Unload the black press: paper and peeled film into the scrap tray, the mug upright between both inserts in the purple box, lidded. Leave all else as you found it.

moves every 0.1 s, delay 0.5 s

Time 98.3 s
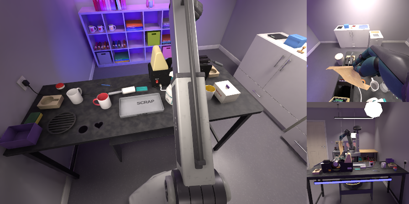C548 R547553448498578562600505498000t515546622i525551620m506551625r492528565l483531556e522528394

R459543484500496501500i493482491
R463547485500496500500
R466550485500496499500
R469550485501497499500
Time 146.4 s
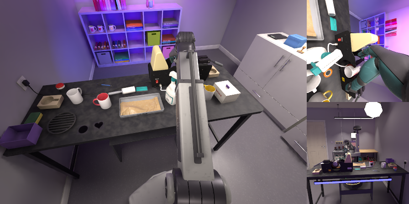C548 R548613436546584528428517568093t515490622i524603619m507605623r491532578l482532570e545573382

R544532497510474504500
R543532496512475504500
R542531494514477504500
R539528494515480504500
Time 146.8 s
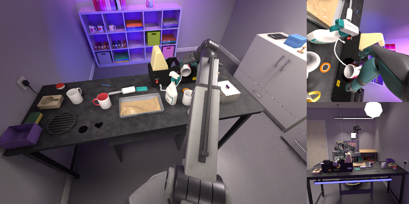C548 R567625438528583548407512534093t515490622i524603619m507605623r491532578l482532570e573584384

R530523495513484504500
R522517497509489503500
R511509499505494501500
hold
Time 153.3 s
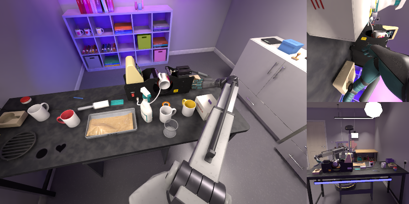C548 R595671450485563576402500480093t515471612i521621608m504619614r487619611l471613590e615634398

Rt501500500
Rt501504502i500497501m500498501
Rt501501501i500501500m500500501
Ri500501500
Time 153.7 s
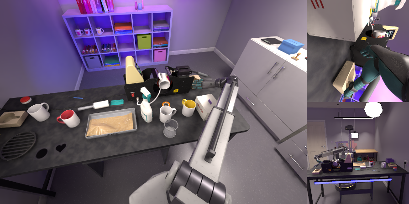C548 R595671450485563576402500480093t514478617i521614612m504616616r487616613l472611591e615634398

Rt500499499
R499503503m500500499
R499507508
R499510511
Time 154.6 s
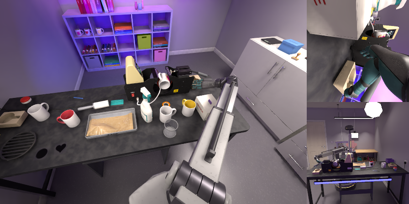C548 R595673452484563576402500480093t515480616i521614613m504616616r487616613l472611591e615636401

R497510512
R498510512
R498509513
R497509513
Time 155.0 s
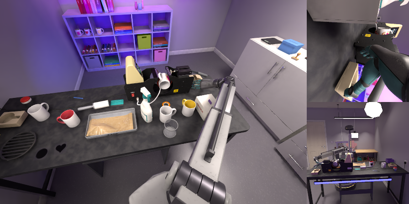C548 R594678457484563576402500480093t515480616i521614613m504616616r487616613l472611591e616640406

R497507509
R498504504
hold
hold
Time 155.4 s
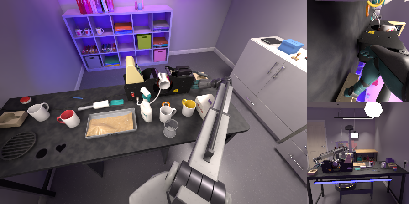C548 R594683462484563576402500480093t515480616i521614613m504616616r487616613l472611591e615644411

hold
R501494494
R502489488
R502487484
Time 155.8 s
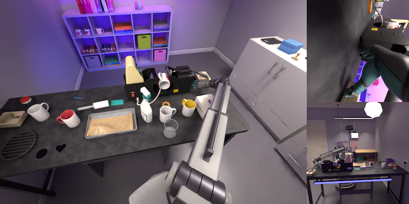C548 R593685465484563576402500480093t515480616i521614613m504616616r487616613l472611591e615646413

R502487484
R503486484
R503487485
R502487485
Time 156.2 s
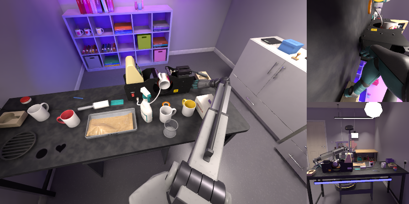C548 R593683462485563576402500480093t515479616i521614613m504616616r487616613l472611591e615644410

R503485486
R507478487499501500500
R510472486499502501500
R511466477
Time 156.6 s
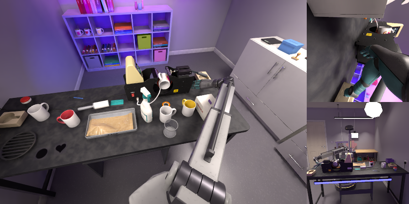C548 R595677455485563576402500480093t515479616i521614613m504616616r487616613l472611591e616639403

R510462468
R505464460
R500469458500499499500
R497477465
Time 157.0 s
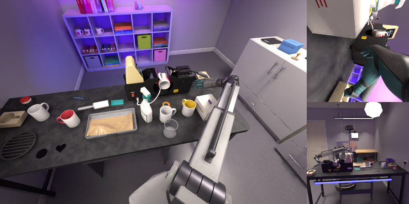C548 R598668449485563576402499482093t515479616i521614613m504616616r487616613l472611591e618631397

R497484476
R498492488500499500500
hold
R499500501
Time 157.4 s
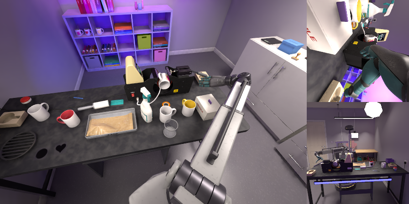C548 R601653433486563576402499482093t515479616i521614613m504616616r487616613l472611591e619618382

hold
hold
B500498500
B499493500
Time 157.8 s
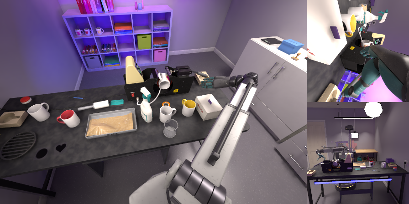C548 R600648426485563576402500481093t515479616i521614613m504616616r487616613l472611591e618614376

B498486500
B497478500
B496471500
B495465500
B495458499
B494452499
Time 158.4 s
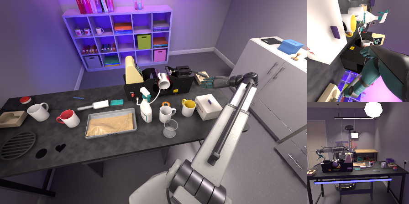C548 R602648426485563576402500481093t515479616i521614613m504616616r487616613l472611591e621614376

B493448500
R500500501 B492444500
B492440500
B492437499
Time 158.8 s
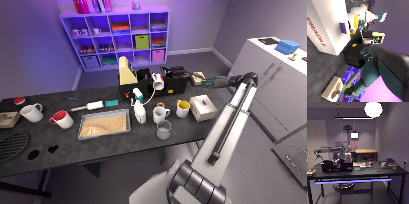C549 R605652416486563576402500482093t515479616i521614613m504616616r487616613l472611591e626618366

B491436499
B491436500
B492436500
B492438499
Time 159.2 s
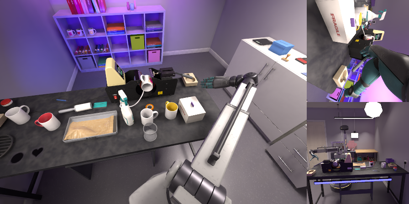C548 R609649424486563576402500482093t515479616i521614613m504616616r487616613l472611591e631615375

B492440499
B492443500
B493447500
B493452500
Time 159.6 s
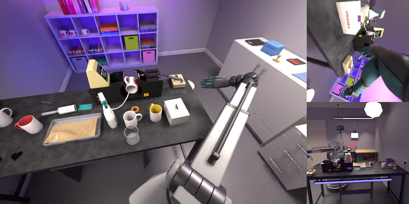C548 R611649422485563576402500481093t515479616i521614613m504616616r487616613l472611591e633615373

B494458500
B495465500
B496471499
B497478499
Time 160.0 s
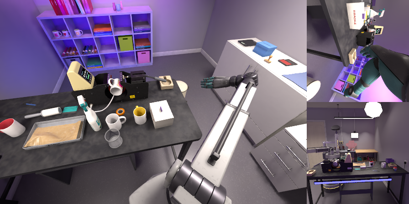C548 R607644421486563576402500482093t515479616i521614613m504616616r487616613l472611591e628610372

B498486500
B499493500
hold
hold
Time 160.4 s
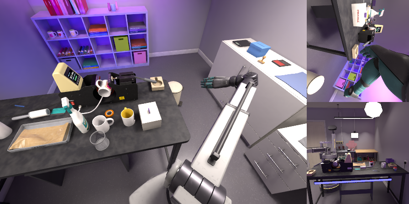C548 R603648424485563576402500481093t515479616i521614613m504616616r487616613l472611591e622614374

hold
hold
R488502508497500500500
R475505517494499501500
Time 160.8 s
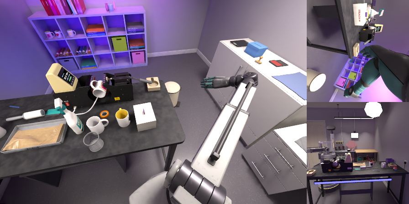C548 R601647423485563576402500481093t515479616i521614613m504616616r487616613l472611591e619613373

R462507525491499501500
R455508530489499501500
R450509532489499501500
R449509532489499501500
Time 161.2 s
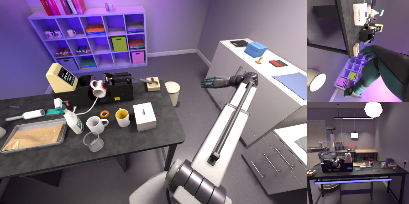C548 R602647425486563576402500482093t515479616i521614613m504616616r487616613l472611591e618612376

R448509531489500500500
R448509531489500499500
R447509530489500499500
R446509530489501499500
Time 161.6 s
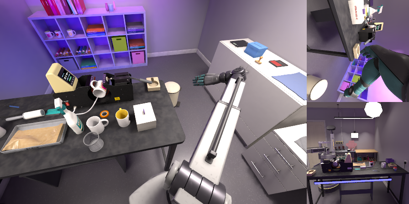C548 R585650435484573566402496481093t515479616i521614613m504616616r487616613l472611591e605613391

R446509529490501499500
R446509528491501499500
R446509526491502498500
R445510524491502497500
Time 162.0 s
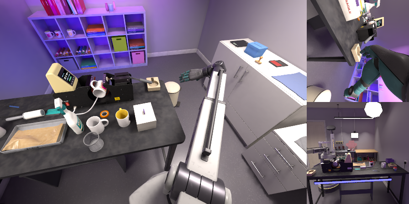C548 R563654448484583553402493481093t515479616i521614613m504616616r487616613l472611591e586613409

R444510522491501497500
R443510519492501497500
R444511514493500497500
R446511509494500496500
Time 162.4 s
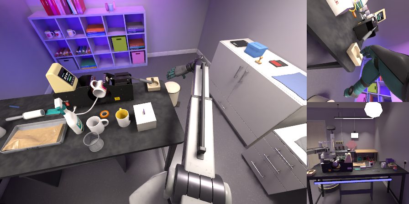C548 R540659460487591540402493484093t515479616i521614613m504616616r487616613l472611591e565614425

R456508505496500497500
R469506502498500498500
R484503500499499499500
hold
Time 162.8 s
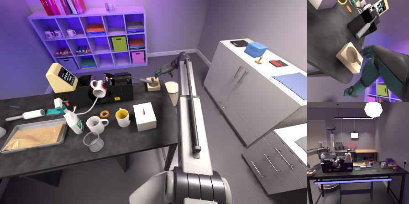C548 R516663468493596528401496487093t515479616i521614613m504616616r487616613l472611591e542615437

hold
hold
hold
hold
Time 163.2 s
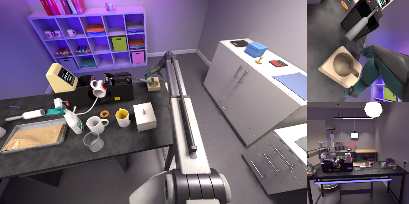C548 R500667470497597522401500486093t515479616i521614613m504616616r487616613l472611591e529617441

R501500500
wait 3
R501508499
R501517498
R501520498
R501519499
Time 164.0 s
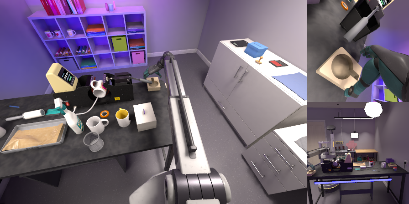C548 R500667469497597522401500486093t515479616i521614613m504616616r487616613l472611591e529617441

R501517500
R501516500
R500515500
R500513500
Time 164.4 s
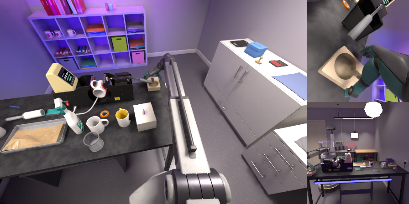C548 R500673469497597522401500486093t515479616i521614613m504616616r487616613l472611591e529622440

R500508500
hold
hold
hold
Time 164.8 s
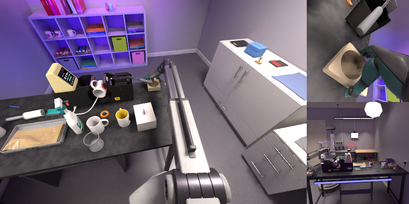C548 R500680468497597522401500486093t515479616i521614613m504616616r487616613l472611591e529628440

Rt500503502i500494503m500497502r500496503l500497502
Rt500507503i500491505m500494504r500492505l500494505
Rt500510505i500489506m500491506r500490506l500491507
Rt500501501i500499501m500490505r500490504l500491506
Rt501498499i500496501m500497501r500494502l500495503
R501502501t501503500i500491503m500502498r500499500
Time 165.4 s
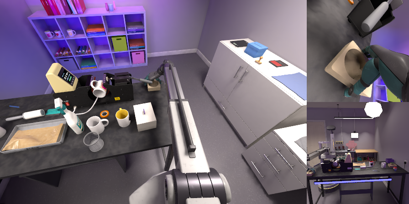C548 R500682468497597522401500486093t515479616i521614613m504616616r487616613l472611591e529630440

Rt500508502i500491503
Ri500495502r501500500
Rt500507502i500495503m500499501r500501500l500499501
Ri500493503
